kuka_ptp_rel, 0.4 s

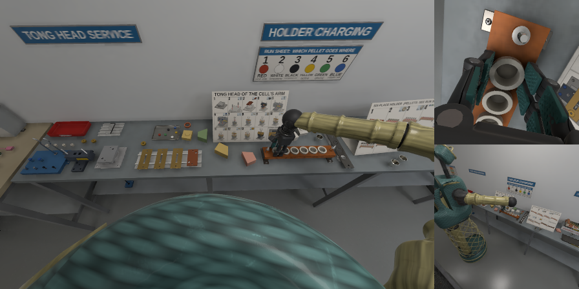R joints 88 46 68 108 -98 -69 -41, 677 -191 916, -2 -1 -100, 97 26 -2, 44. Torso joints 807. Base. Camera 121 16 1645, 57 14 -81, 23 -97 0

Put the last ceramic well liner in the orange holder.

PTP_REL {A1 0.12, A2 -0.03, A3 -0.08, A4 0.10, A5 -0.07, A6 -0.17, A7 0.16}
GRIP(57.1)
